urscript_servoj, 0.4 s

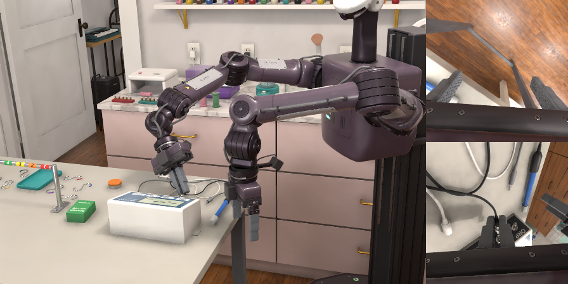R joints 101 10 -114 52 -39 55 113, 628 61 43, -13 70 -71, -68 46 57, 7. L joints 126 41 -129 92 -75 25 135, 527 276 29, 0 0 -100, 0 100 0, 110. Torso joints 570. Camera 919 1409 688, -26 -90 -35, -96 29 -4
servoj([1.7608, 0.1771, -1.9844, 0.9103, -0.6731, 0.9617, 1.9671]) # right
rq_move(240) # right
servoj([2.1913, 0.7217, -2.2580, 1.6053, -1.3058, 0.4408, 2.3559]) # left
rq_move(0) # left
set_torso([0.570])

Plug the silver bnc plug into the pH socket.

servoj([1.7485, 0.1784, -1.9926, 0.8992, -0.6309, 0.9922, 2.0327]) # right
rq_move(255) # right
